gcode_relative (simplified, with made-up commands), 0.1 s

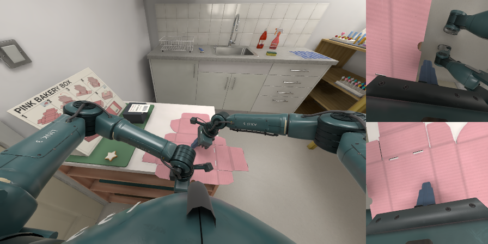R 482 -9 18, 0 47 -88, 100 1 0, 0. L 290 25 13, 0 0 -100, -100 0 0, 0. Base. Head 6 43. Camera 111 8 531, 72 7 -69, 10 -100 0

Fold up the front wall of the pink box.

T1 G91 G1 X-0.3 Y0.1 Z-1.7 A-0.1 B-0.1 C0.0 S0.0
T2 G91 G1 X1.6 Y0.2 Z-3.0 A0.0 B0.0 C0.0 S0.3
